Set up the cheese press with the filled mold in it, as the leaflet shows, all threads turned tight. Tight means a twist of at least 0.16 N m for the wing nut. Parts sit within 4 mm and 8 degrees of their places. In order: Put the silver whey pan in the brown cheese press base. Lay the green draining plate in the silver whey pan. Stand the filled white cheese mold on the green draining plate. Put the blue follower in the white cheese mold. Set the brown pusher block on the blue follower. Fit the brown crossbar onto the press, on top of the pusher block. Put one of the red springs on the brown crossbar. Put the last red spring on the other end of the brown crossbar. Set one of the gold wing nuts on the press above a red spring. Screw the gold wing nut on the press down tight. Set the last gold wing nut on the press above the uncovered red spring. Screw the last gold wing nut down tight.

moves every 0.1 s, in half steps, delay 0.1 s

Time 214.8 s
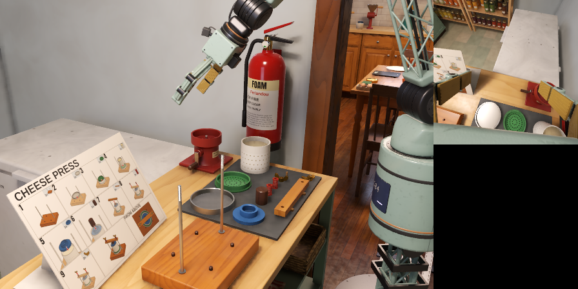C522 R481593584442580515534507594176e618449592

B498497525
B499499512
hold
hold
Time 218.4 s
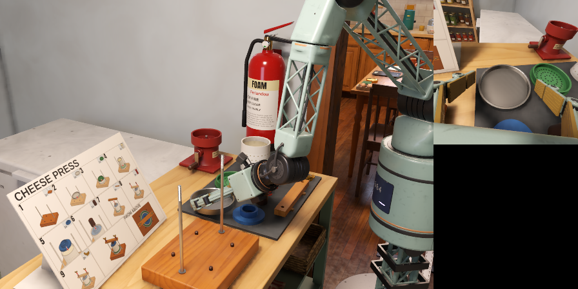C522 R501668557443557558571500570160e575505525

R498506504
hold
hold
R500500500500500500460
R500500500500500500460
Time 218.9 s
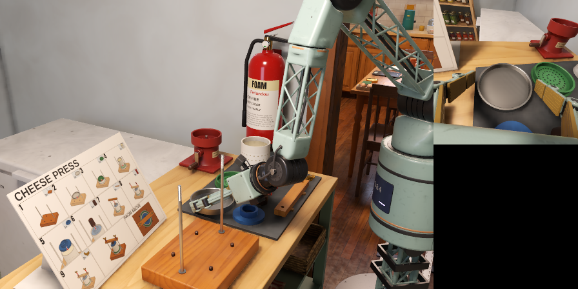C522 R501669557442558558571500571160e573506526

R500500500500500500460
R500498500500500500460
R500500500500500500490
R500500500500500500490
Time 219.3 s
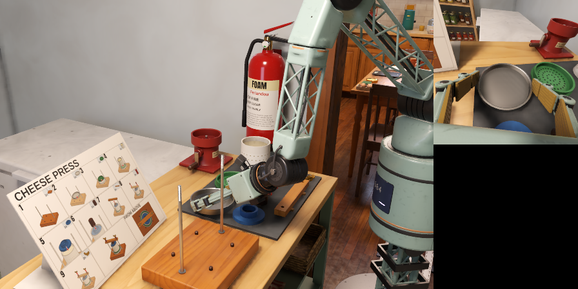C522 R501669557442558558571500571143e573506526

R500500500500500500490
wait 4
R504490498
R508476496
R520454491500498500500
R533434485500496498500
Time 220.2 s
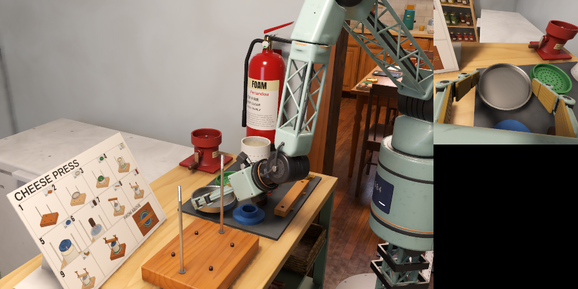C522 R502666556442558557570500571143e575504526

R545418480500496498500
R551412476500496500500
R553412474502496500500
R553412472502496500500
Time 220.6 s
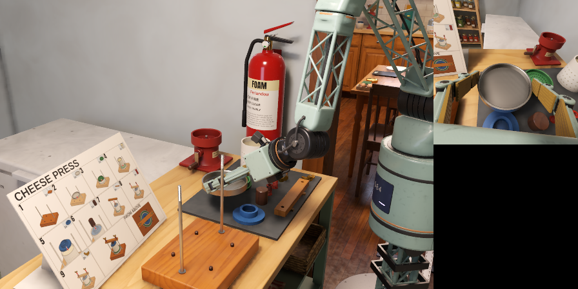C522 R512648552439558554567501574143e589488529

R552416466502498500500
R552420458502496500500
R549432442502494500500
R545446430502494500500
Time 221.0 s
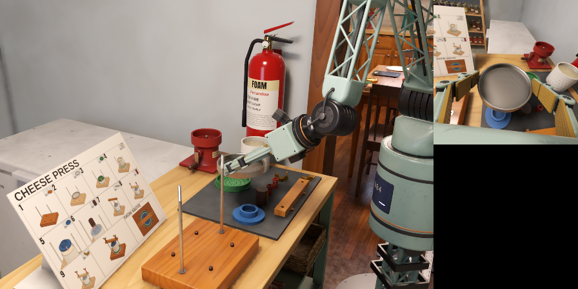C522 R524630544437558551563501577143e607473533

R538468414502494500500
R528486403500494500500
R519506397500494500500
R513520398500494500500
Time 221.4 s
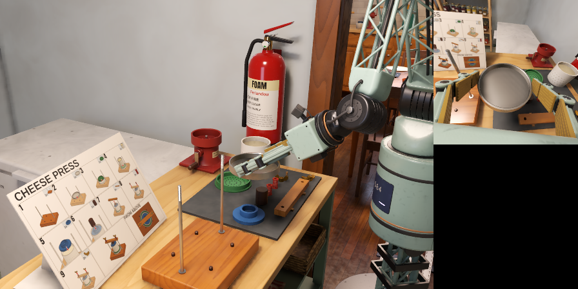C522 R532624525435558549560500580143e619469528

R505534398500492500500
R501540400498492500500
R493546400498492500500
R486548405498492500500
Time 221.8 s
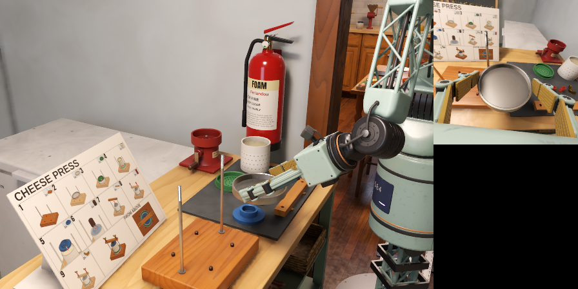C522 R533631503433558547557499582143e621478514

R476552409498492502500
R466554416496490502500
R449556428496490500500
R435556443498490500500
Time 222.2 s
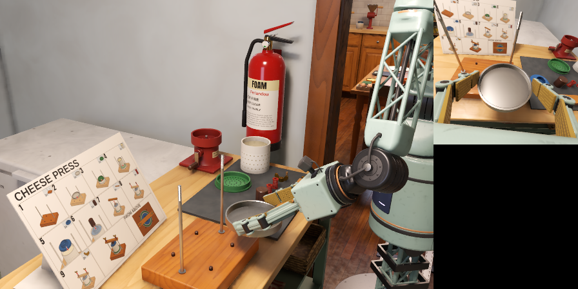C522 R527642484432558545554499584143e618491500

R420552464498490500500
R410544488496492502500
R408534508496492502500
R413526518
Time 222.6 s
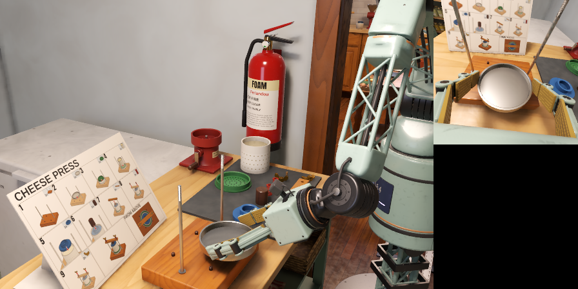C522 R510653478431558543552499586143e607504495

R437516519
R463510514498496502500
R482502507
R490502506
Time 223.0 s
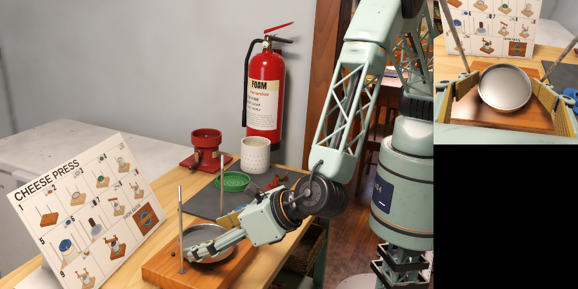C522 R498656481429558540549500587143e598508498

hold
R498500500
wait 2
R500502500
R500508500
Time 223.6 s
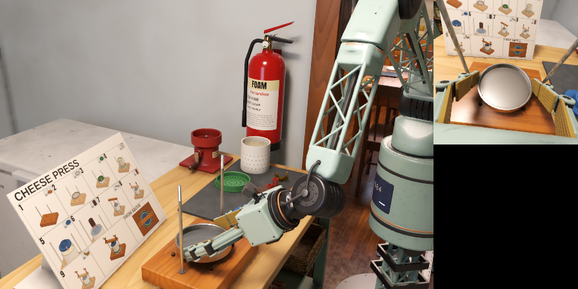C522 R497656482429558540549500587143e597508499

R498514500
R498516500
R500516500
R500512500500498500510
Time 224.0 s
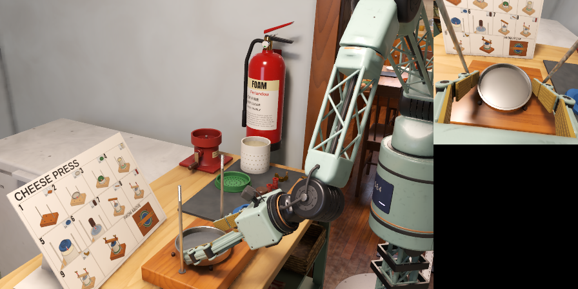C522 R496659482429558540549500587143e596510498

R500506500500498500507
hold
R500502500500500500500
R500500500
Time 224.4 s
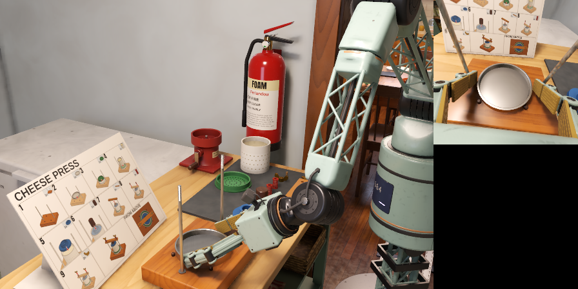C522 R496661482428558539548500588153e595511497

hold
hold
hold
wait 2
R506494496
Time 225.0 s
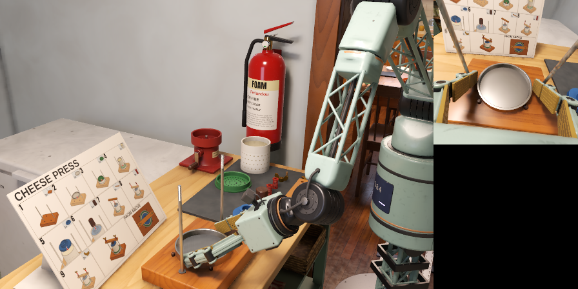C522 R496661482428558539548500588151e595511497

R516486493
R535472484500502500500
R553466478500504500496
R571464487500506500500
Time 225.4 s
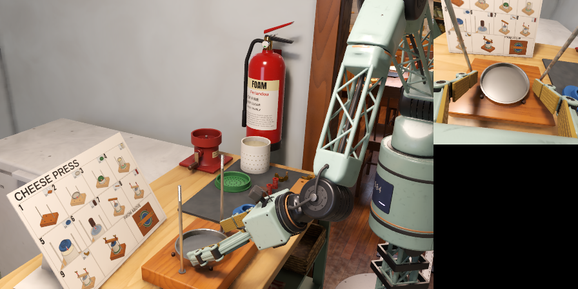C522 R502656479429558540549501587151e599509497

R580466502500506498495
R575474531500508498500
R565482561500512498500
R552490584500514498500
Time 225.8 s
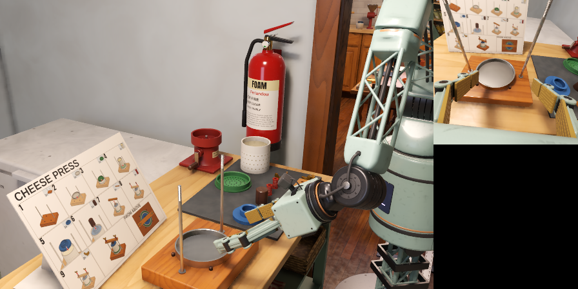C522 R518650483430558542552501585146e609500497

R546494596502512496500
R537498602502512496500
R531500602500514496497
R527502603502514496500
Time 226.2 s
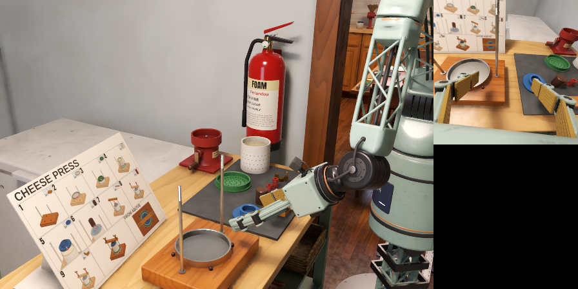C522 R528649503433559546558502582146e612492504

R527502605502514496496
R521504605502512498500
R517504607502512498500
R513508607502512498500
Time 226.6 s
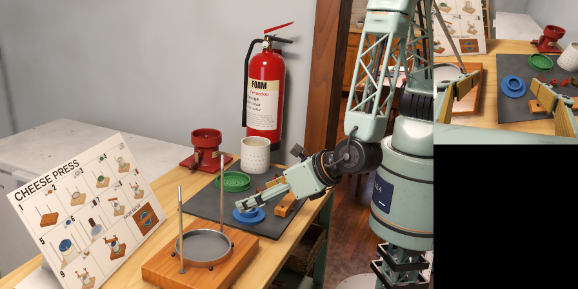C522 R533649526437560550563501578142e609487511

R507508606502510498500
R501508606502510498500
R495510606500510498497
R489512604
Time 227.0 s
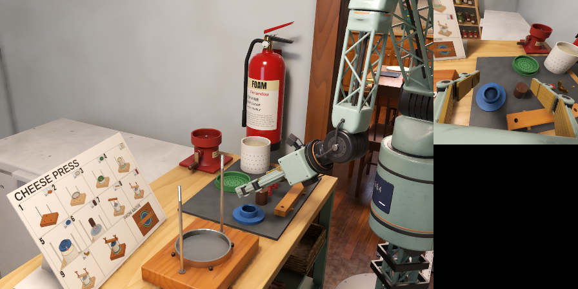C522 R534651549441560553568501574142e602485520

R483512603502506498500
R475514601
R467516599502504500500
R464516592
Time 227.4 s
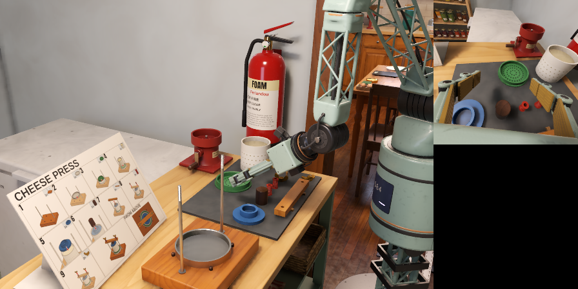C522 R529654571443561555570500572138e590485532

R464516582502502500500
R473512557
R482508533
R489504516
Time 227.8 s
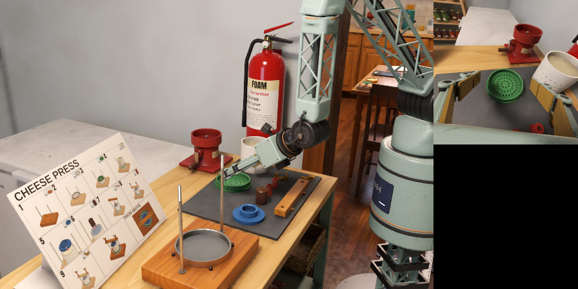C522 R523657587444561556571500571139e579487544

R494502508
R498500502
hold
hold
hold
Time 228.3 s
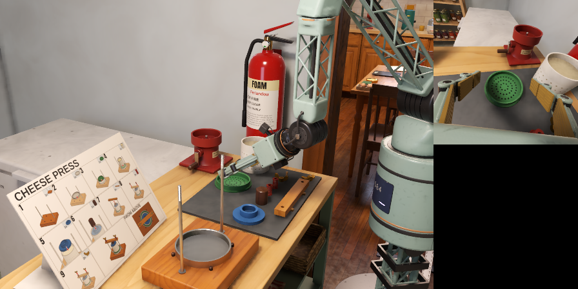C522 R522657588444561556571500571138e577488546

R496510504
R494520508
R489528512
R489530512
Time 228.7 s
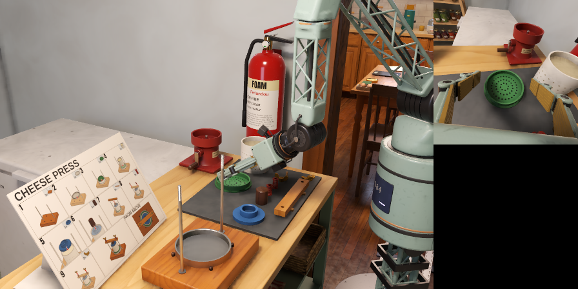C522 R521660590444561556571500571138e575490545

R492524510
R496514506
R500506502
hold
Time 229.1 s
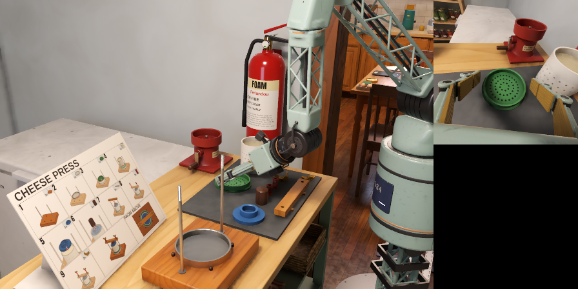C522 R519665591444561556571500571138e570496545

hold
R500500500500500500460
R500500500500500500460
R500500500500500500460
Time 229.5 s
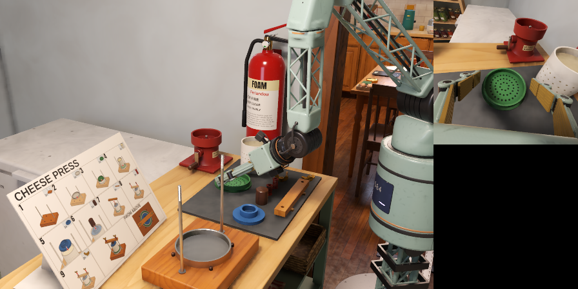C522 R519665591444561556571500571137e570496545

R500500500500500500460
R500500500500500500460
R500500500500500500490
R500500500500500500490
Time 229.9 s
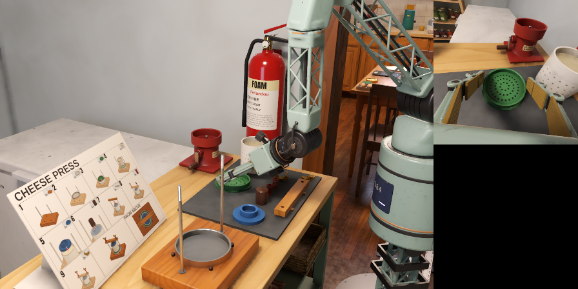C522 R519665591444561556571500571120e570496545

R498500500500500500490
hold
R500500500
hold
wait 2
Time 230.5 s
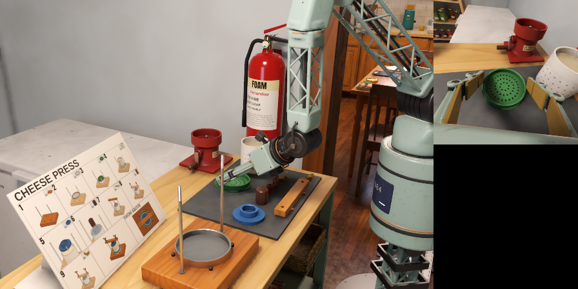C522 R519665591444560556571500571120e570496545

R502490496
R503478488
R507460468500498500500
R512446451500496500500
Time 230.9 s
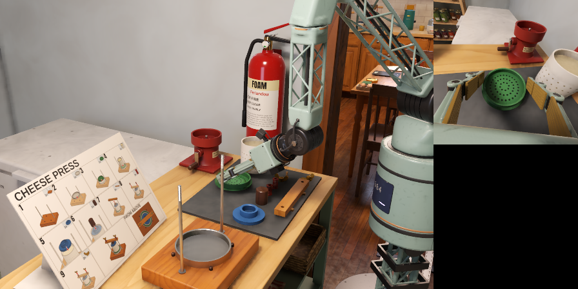C522 R519662589444561556570500571120e572494545

R517434437500494500500
R517432427500494500500
R518432421500494500500
R518434419500494500500
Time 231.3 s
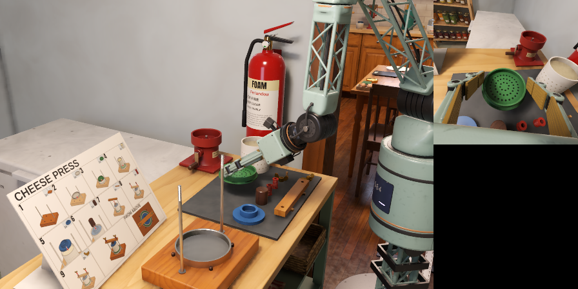C522 R523647575441561553567500574120e587481542

R516440415500494500500
R516448411500494500500
R514458405500492500500
R513466400500492502500
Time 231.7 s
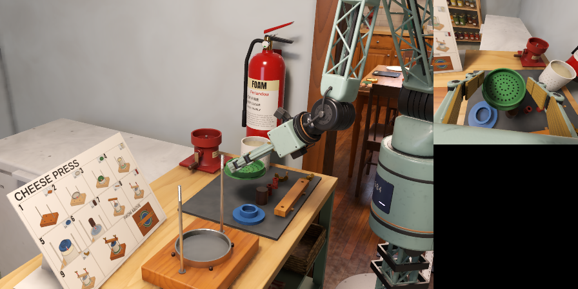C522 R527635556439561551564499577120e604472538

R511476396500492502500
R509486396500492500500
R507494394498492500500
R507498394498492500500
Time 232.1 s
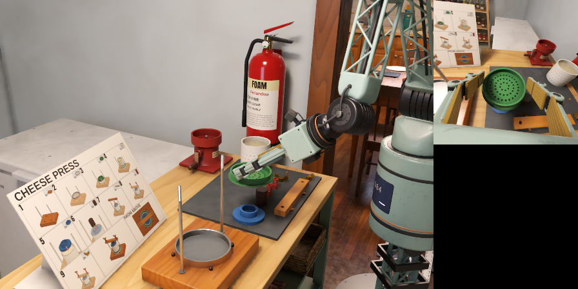C522 R530630533437560548560499580120e614471530

R507506392498492502500
R503512394498492502500
R499518394500492500500
R495520396498490500500
